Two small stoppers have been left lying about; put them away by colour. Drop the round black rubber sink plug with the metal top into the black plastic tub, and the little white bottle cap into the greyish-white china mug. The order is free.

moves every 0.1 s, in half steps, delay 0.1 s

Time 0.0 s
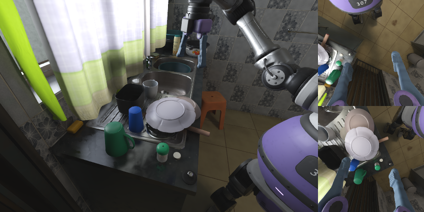C538 R528546375500600500550500413100e582508432 L574543277500600500550500413100e629501221

hold
R501506491500506500500
R501514478500516500500
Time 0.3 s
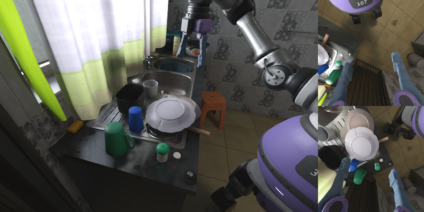C538 R528547375500600500548500412100e582508432 L574543277500600500550500413100e629501221

R501528457500522500500
R503544433500524500500
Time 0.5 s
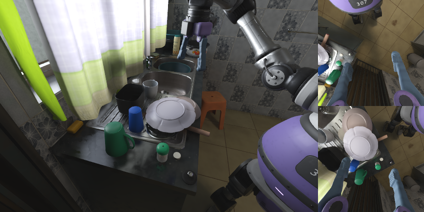C538 R528550370500600500540500409100e581505429 L574543277500600500550500413100e629501221

R505554420500524500500
R506558415500524500460
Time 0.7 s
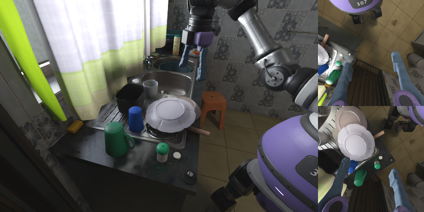C538 R529556361500600501532501405100e578501424 L574543277500600500550500413100e629501221

R503560414498522501460e453490451
R503564414498522501460e439508456
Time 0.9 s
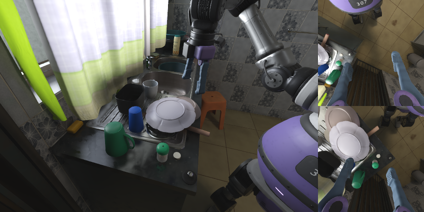C538 R529562352500600501523501403061e573499417 L574543277500600500550500413100e629501221

R502566418498524501480e437516455
R503568420498524501500e434524454
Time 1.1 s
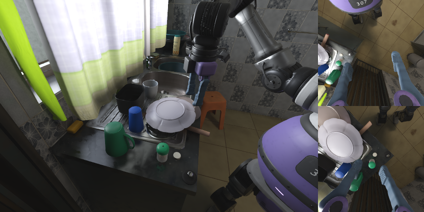C538 R530570342500600501514501401041e566501412 L574543277500600500550500413100e629501221

R504570422498524501500e435528449
R503574427498524501500e440528445
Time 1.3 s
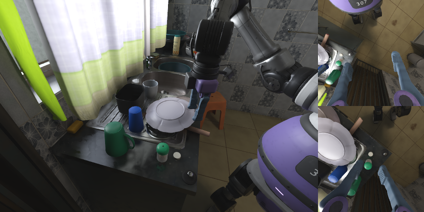C538 R530578334500600502505501400041e559503405 L574543277500600500550500413100e630501221

R503580431496524501500e441538447
R501584438496524501500e440552451
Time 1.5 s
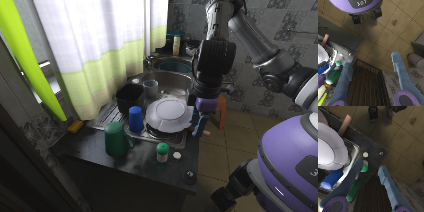C538 R531586326500600501496501400041e552507399 L574543277500600500550500413100e629501221

R502588446498524501500e448550449
R501592455498522501500e461536444
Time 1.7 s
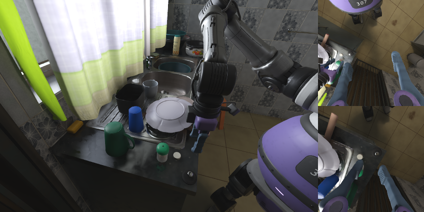C538 R531596320500600501487501401041e546513393 L574543277500600500550500413100e629501221

R501590468498522501500
R500582483498520501500
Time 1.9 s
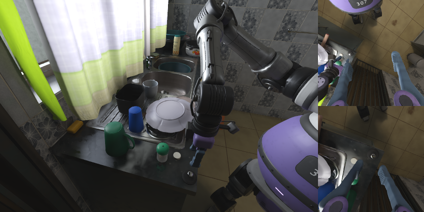C538 R531606316500600501478501402041e543515386 L574543277500600500550500413100e629501221

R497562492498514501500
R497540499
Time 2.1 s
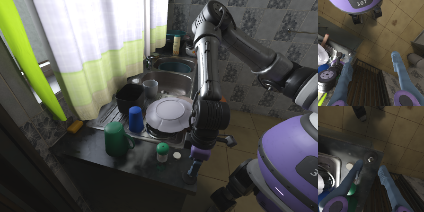C538 R531614315500600501473501404041e541518383 L574543277500600500550500413100e629501221

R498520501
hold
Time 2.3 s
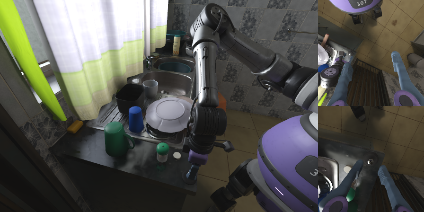C538 R531617315500600500472500404041e540519382 L574543277500600500550500413100e629501221

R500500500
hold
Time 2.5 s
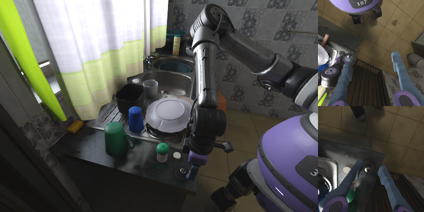C538 R531617315500600500472500404041e540519382 L574543277500600500550500413100e629501221

hold
R494500502
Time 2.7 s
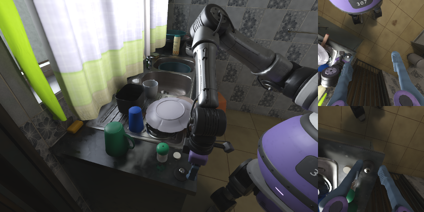C538 R531617315500600500472500404041e540519382 L574543277500600500550500413100e629501221

R486502507
R475510513
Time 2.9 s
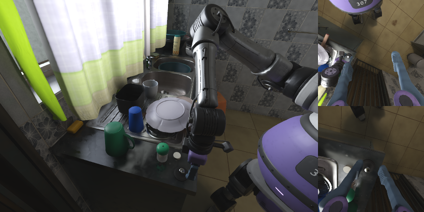C538 R529617316500600500472500404041e540519383 L574543277500600500550500413100e629501221

R467522516
R472528512
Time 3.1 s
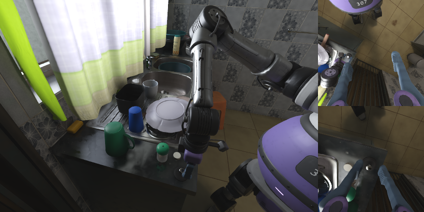C538 R526619317500600500472500404041e539521384 L574543277500600500550500413100e629501221

R485530505
R494526502
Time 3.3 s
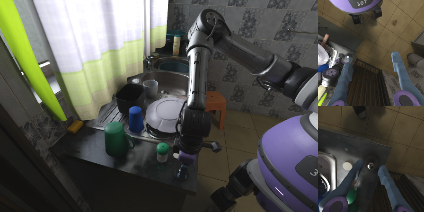C538 R524622318500600500472500404041e538523384 L574543277500600500550500413100e629501221

R500516500
R500508500
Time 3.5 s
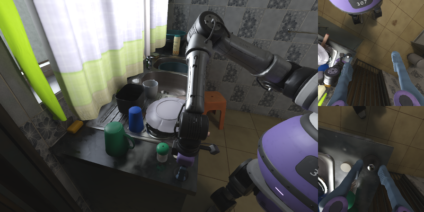C538 R524624318500600500472500404041e538524383 L574543277500600500550500413100e629501221

hold
hold
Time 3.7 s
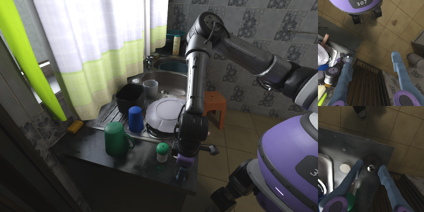C538 R524625318500600500472500404041e538524383 L574543277500600500550500413100e629501221

R500500500500500500470
hold
hold
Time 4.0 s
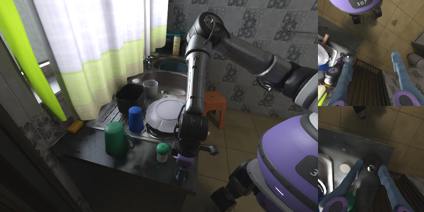C538 R524625318500600500472500404038e538524383 L574543277500600500550500413100e629501221

hold
hold
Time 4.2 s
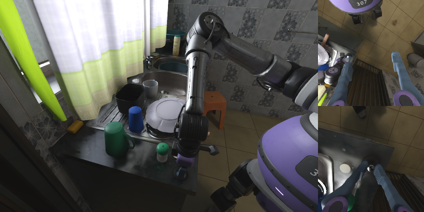C538 R524625318500600500472500404017e538524383 L574543277500600500550500413100e629501221

hold
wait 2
R500484500
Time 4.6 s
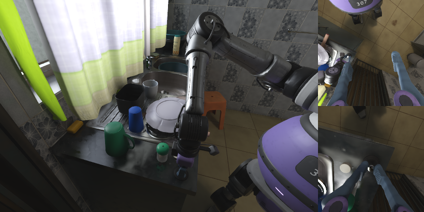C538 R524625318500600500472500404016e538524383 L574543277500600500550500413100e629501221

R500464500
R500438500
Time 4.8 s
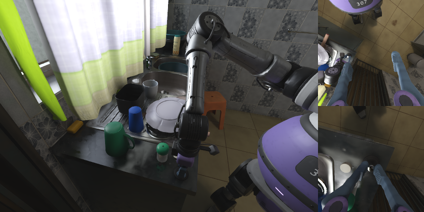C538 R524622318500600500472500404016e539522384 L574543277500600500550500413100e629501221

R500414500
R495404510
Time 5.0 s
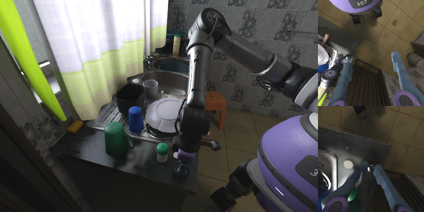C538 R524614318500600500472500404016e541518387 L574543277500600500550500413100e629501221

R487406522
R474416539e523486553
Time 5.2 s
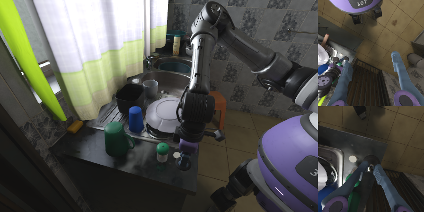C538 R523603320500600500472500404016e544515392 L574543277500600500550500413100e629501221

R465428557501500502500e522498560
R457444571
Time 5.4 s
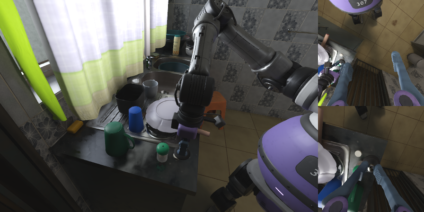C538 R520594325500600500472500404016e547515399 L574543277500600500550500413100e629501221

R451458577503500501500
R449472582503500503500
